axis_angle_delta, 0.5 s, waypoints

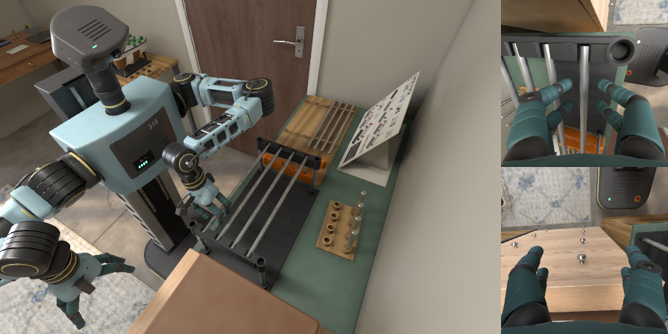R 302 -342 254, 0 0 -100, 0 100 0, 112, tips 19 -66 131, 19 66 131, -19 66 131, -19 -66 131. L 370 -31 192, 26 3 -97, -96 -6 -26, 34, tips 19 25 131, 19 -25 131, -19 -25 131, -19 25 131. Base. Camera 707 -274 835, -41 52 -75, 83 55 -7

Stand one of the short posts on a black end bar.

right position: 0.0 0.0 0.0; rotation: -0.68 -0.73 -0.03 0.1; thumb: 0.0 0.0 0.0; index: 0.0 0.0 0.0; middle: 0.0 0.0 0.0; ring: 0.0 0.0 0.0
left position: 1.0 1.2 6.1; rotation: -0.37 -0.21 0.90 3.3; gripper: 3.4; thumb: 0.0 0.1 0.0; index: 0.0 0.0 0.0; middle: 0.0 0.0 0.0; ring: 0.0 0.0 0.0
base: 0.0 0.0 0.0
